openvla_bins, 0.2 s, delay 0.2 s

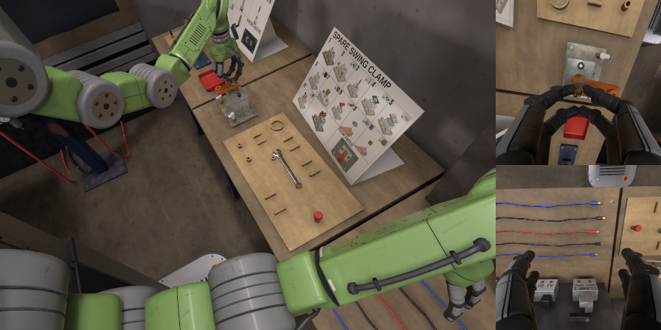R 305 178 494, 13 54 83, -46 -71 53, 126, tips 18 -74 147, 18 74 147, -18 74 147, -18 -74 147. L -64 -320 1026, 13 54 83, -80 55 -23, 9, tips 19 13 146, 18 -12 146, -18 -6 143, -18 8 144. Base. Camera 817, -14 -54 -83

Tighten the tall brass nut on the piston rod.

128 128 128 128 128 128 255 128 128 128 128 128 128 128 128 128 128 128 128 134 128 127 140 176 203 0 128 127 128 128 130 127 128 129 127 128 126 127 128 128 128
